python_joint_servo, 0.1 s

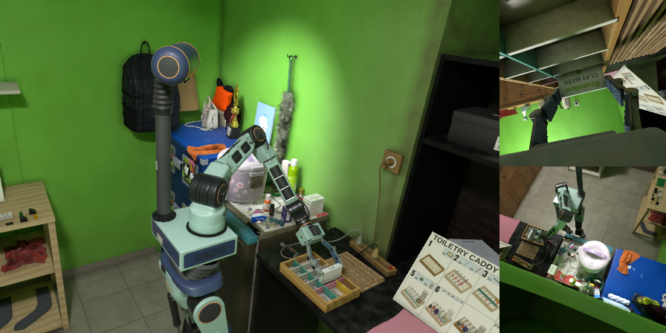R joints -35 70 -41 111 -42 29 -36, 450 -245 22, -2 -86 -51, 100 -2 0, 98. Torso joints 442. Base. Camera -542 -1033 920, 54 75 -38, 83 -55 8
arm.servo_j([-0.606, 1.217, -0.720, 1.940, -0.731, 0.501, -0.634])
arm.gripper.move(0.098)
torso.move(0.442)
base.move(0.000, 0.000, 0.000)

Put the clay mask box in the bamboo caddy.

arm.servo_j([-0.605, 1.225, -0.717, 1.935, -0.730, 0.501, -0.630])
arm.gripper.move(0.088)
